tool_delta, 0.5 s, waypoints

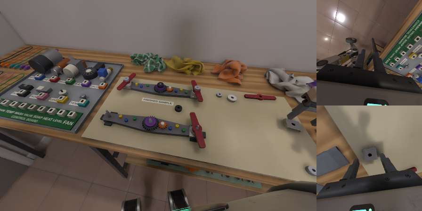R 529 367 250, 0 100 0, -92 0 39, 62. L -467 255 107, 0 100 0, -7 0 100, 24. Base. Head -10 49. Camera 1269, 0 76 65, 100 0 0

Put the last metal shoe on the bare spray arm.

R499503528 L500500500 B500500500 E500500
